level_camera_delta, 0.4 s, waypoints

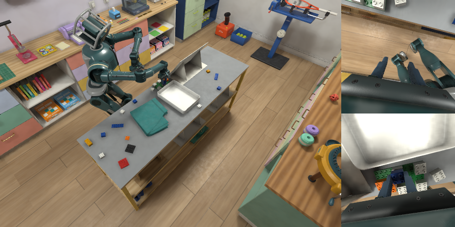R -53 1262 1336, 0 100 1, -69 1 -73, 30. L -306 1205 1366, 0 100 -1, -69 -1 -73, 54. Base. Camera 2114, 1 80 60, 100 -1 0

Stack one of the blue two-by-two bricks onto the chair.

R500512500500500500491 L500500500500500500500 B500500500
